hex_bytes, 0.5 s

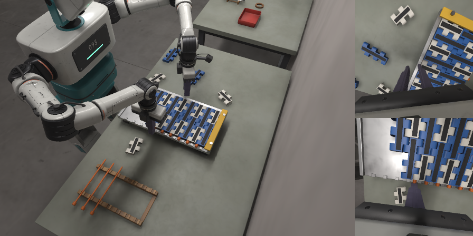R -112 909 605, -1 100 0, 90 0 -43, 0. L 39 880 807, -1 100 0, 9 0 -100, 29. Base. Camera 1827, 0 80 59, 100 0 0

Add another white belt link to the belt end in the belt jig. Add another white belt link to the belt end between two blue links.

75E7F87CD800800800FFFD5B7B086F7FE7F83A2C6C800800800
